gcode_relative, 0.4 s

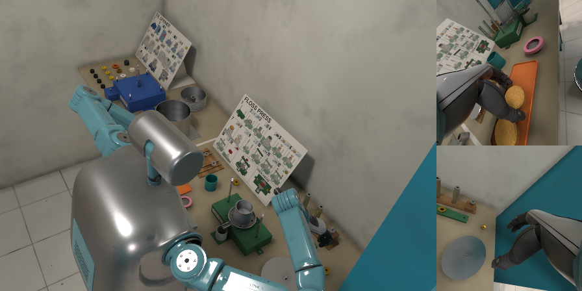R 463 -294 278, -1 -2 -100, 87 -50 0, 80, tips 15 -1 124, 24 94 125, 7 94 125. L 342 344 24, 0 0 -100, -71 71 0, 70, tips 15 -4 125, 24 -89 126, 6 -89 126. Base. Camera -200 -653 1264, 45 58 -68, 84 -53 10

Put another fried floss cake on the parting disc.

T2 G91 G1 X0.0 Y0.0 Z0.0 A0.0 B0.0 C0.0 S67.8
T2 M100 (thumb) -0.1 -1.0 0.0
T2 M100 (index) 0.0 2.2 0.0
T2 M100 (middle) 0.0 3.1 -0.5
